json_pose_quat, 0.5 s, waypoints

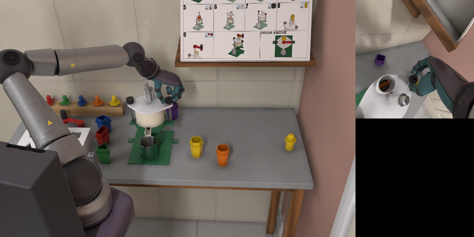R 557 -70 199, -1 1 -100, 64 -77 -2, 27, tips 13 25 124, 24 67 125, 6 68 125, -10 40 60, -21 39 54. Base. Camera -479 -457 952, 75 26 -61, 29 -96 -5
{"arm": {"position": [0.557, -0.070, 0.199], "rotation": [0.007, -0.940, -0.341, 0.004], "gripper": 0.027, "thumb": [0.013, 0.025, 0.124], "index": [0.024, 0.067, 0.125], "middle": [0.006, 0.068, 0.125], "ring": [-0.010, 0.040, 0.060], "little": [-0.021, 0.039, 0.054]}, "base": [0.000, 0.000, 0.000]}

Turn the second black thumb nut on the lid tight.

{"arm": {"position": [0.556, -0.072, 0.199], "rotation": [-0.002, -0.713, -0.702, 0.002], "gripper": 0.021, "thumb": [0.015, 0.029, 0.125], "index": [0.024, 0.065, 0.126], "middle": [0.007, 0.064, 0.125], "ring": [-0.010, 0.040, 0.066], "little": [-0.021, 0.039, 0.059]}}
